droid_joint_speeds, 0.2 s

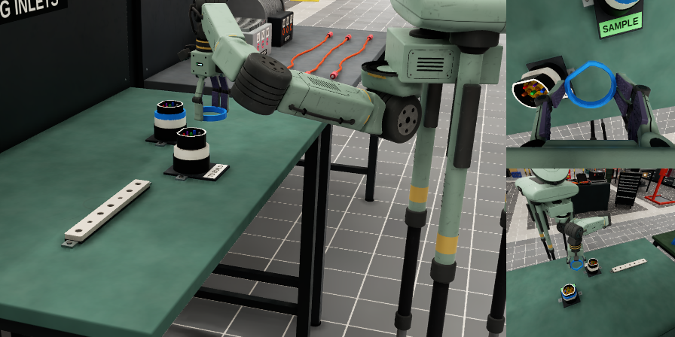R joints -39 106 69 110 67 102 -45, 626 -142 965, 0 -1 -100, -52 -86 1, 79. Torso joints 586. Base. Camera 546 1578 1460, -1 -94 -35, -100 1 2

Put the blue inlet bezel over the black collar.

[-0.46, 0.02, -0.05, -0.11, 0.02, 0.12, 1.24, 0.42, 0.000, 0.000, 0.000, 0.00]
